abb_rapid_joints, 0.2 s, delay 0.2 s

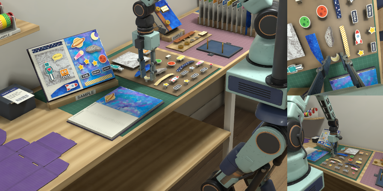R joints -23 39 -12 107 12 36 93, 491 111 40, -1 0 -100, -100 0 1, 39. Torso joints 354. Base. Camera -633 1444 917, 57 -66 -49, -77 -63 -4
MoveAbsJ [-22.8,39.2,-11.6,107.0,12.4,35.7,93.5], vmax, fine, tool0;
g_MoveTo 38.6;
Set_torso [354.3];
Set_base [0.0,0.0,0.0];

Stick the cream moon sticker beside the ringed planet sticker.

MoveAbsJ [-22.9,38.6,-11.7,107.1,12.3,36.1,93.6], vmax, fine, tool0;
g_MoveTo 27.3;
Set_base [-0.1,0.0,0.0];
